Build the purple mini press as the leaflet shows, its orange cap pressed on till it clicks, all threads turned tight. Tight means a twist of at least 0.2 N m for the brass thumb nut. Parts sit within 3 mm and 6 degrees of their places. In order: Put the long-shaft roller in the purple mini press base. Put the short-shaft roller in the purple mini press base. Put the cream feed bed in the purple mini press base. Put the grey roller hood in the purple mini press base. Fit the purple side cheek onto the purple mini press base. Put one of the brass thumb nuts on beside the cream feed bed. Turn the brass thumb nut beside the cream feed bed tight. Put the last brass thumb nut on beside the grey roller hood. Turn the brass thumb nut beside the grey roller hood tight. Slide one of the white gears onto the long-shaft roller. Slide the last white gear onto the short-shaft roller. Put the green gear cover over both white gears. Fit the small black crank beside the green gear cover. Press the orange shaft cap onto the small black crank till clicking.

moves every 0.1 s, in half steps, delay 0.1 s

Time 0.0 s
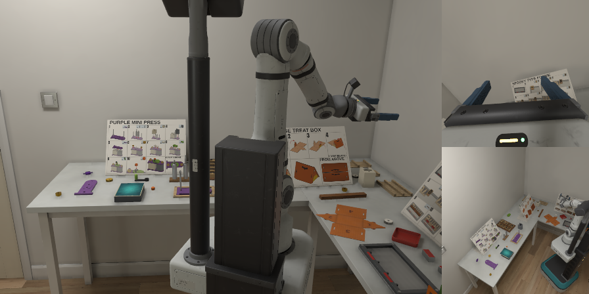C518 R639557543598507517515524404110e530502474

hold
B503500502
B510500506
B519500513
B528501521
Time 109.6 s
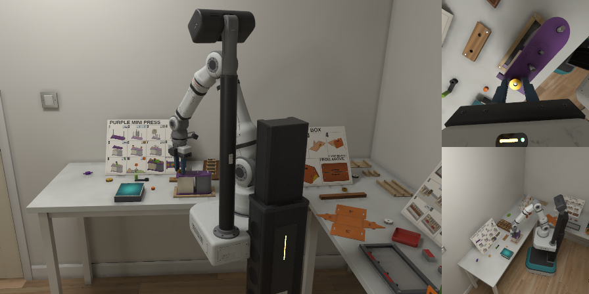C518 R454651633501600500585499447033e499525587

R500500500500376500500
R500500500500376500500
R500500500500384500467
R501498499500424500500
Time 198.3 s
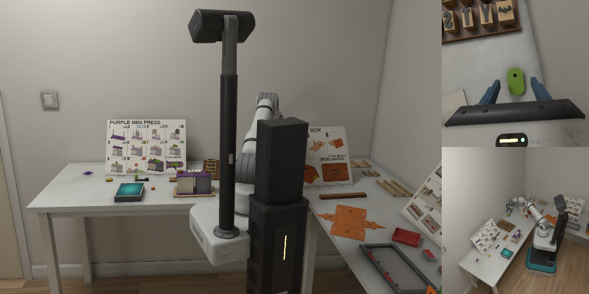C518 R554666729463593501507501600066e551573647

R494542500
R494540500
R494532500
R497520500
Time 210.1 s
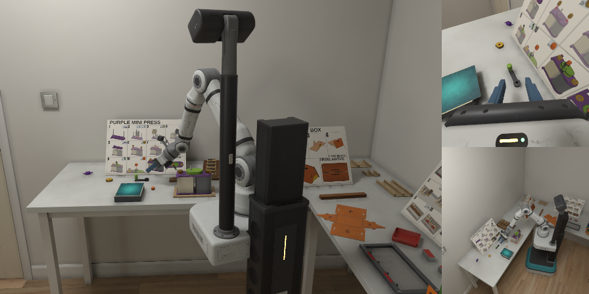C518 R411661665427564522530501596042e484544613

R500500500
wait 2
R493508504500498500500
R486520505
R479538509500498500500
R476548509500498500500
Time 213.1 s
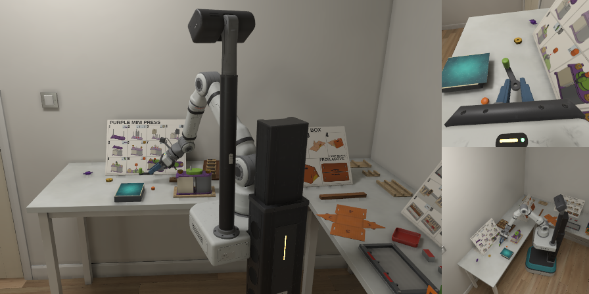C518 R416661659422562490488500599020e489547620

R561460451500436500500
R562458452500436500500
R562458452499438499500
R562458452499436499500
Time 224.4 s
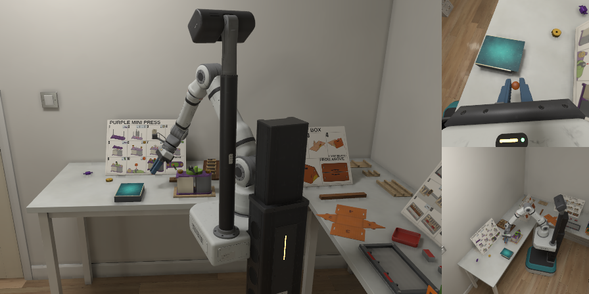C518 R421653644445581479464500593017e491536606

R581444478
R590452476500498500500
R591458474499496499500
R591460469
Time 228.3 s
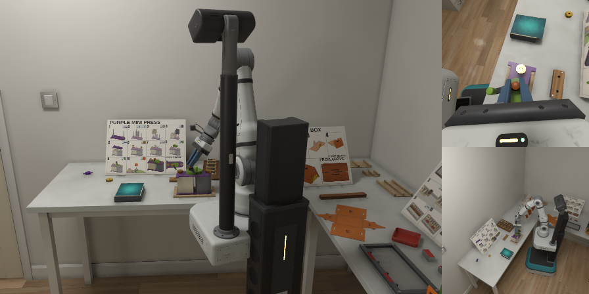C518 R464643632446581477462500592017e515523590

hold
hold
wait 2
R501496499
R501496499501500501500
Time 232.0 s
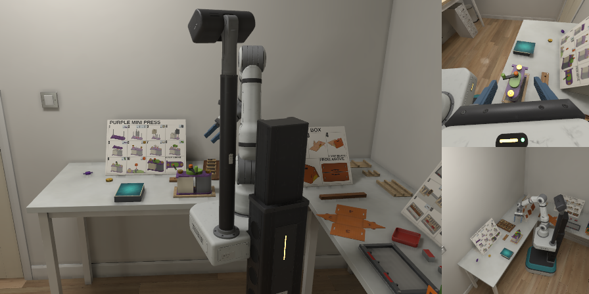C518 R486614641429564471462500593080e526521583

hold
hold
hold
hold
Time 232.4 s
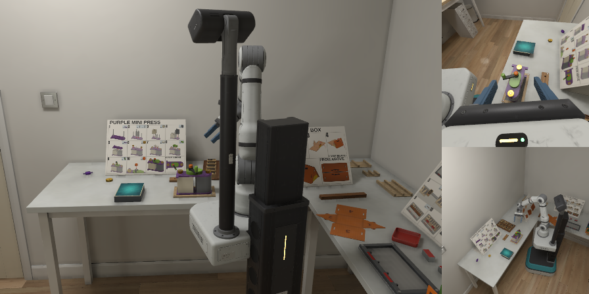C518 R486614641429564471462500593080e526521583

done
